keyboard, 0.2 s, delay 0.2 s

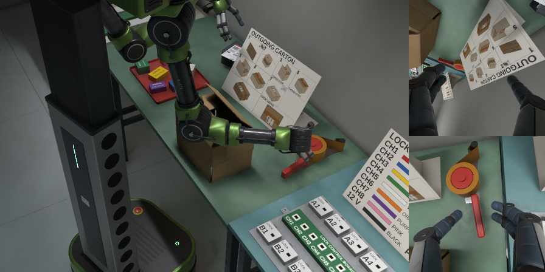R 368 1381 1378, 38 85 36, 56 10 -82, 52, tips 0 -35 145, 12 34 147, -12 34 147. L 133 1168 1838, 47 83 -30, 47 5 88, 111, tips 0 65 145, 12 -64 147, -12 -64 147. Base. Camera 1513, 1 69 72, 100 -1 0

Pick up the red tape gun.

R> d4 f3 w7 k3 q3 j4
